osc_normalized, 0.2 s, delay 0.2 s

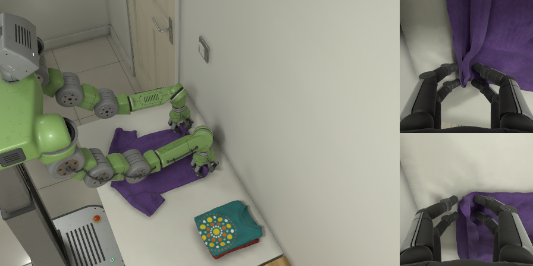R 636 -130 22, 10 0 -99, -99 1 -10, 30, tips 18 -23 147, 18 23 146, -18 23 146, -18 -23 146. L 638 126 21, 10 0 -100, -100 0 -10, 22, tips 19 20 146, 18 -18 146, -18 -18 146, -18 18 146. Base. Camera 90 -1033 1658, 30 53 -79, 90 -43 5

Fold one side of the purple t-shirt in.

[0.044, 0.000, 0.005, 0.000, -0.041, -0.001, 0.52, 0.000, 0.000, 0.000, 0.000, 0.000, 0.000, 0.000, 0.000, 0.000, 0.000, 0.000, 0.000, 0.045, -0.004, 0.005, 0.000, -0.041, 0.006, 0.53, 0.000, 0.000, 0.000, 0.000, 0.000, 0.000, 0.000, 0.000, 0.000, 0.000, 0.000, 0.000, 0.000, 0.000, 0.000]
